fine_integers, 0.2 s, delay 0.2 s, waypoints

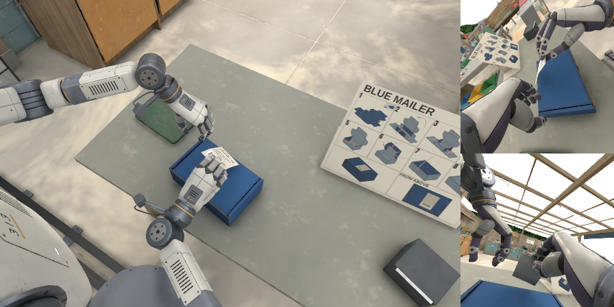R 484 -7 959, 87 29 -41, 47 -18 87, 0, tips 15 42 123, 20 52 125, 3 52 125, -12 51 120, -27 50 110. L 528 111 929, -1 2 -100, -35 93 2, 34, tips 15 -22 124, 21 -71 125, 4 -71 125, -12 -72 121, -27 -74 109. Base. Camera 227 -311 1656, 38 35 -86, 67 -74 -1
48437,-680,95917,16194,16220,13271,0,1452,4211,12323,2027,5231,12499,345,5243,12479,-1189,5106,12011,-2722,5012,10951,52825,11149,92868,5654,-30858,-363,3393,1478,-2227,12401,2105,-7099,12511,425,-7141,12500,-1232,-7170,12141,-2706,-7366,10873,0,0,0

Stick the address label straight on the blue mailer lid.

48176,-217,94118,15019,17311,12488,27,1361,5614,11724,1976,4055,11999,407,4628,12178,-1188,5111,12010,-2711,5007,10950,52877,10338,92661,5727,-30878,-435,3395,1521,-2256,12443,2100,-7166,12520,423,-7122,12552,-1232,-7163,12127,-2715,-7385,10870,15,-71,1
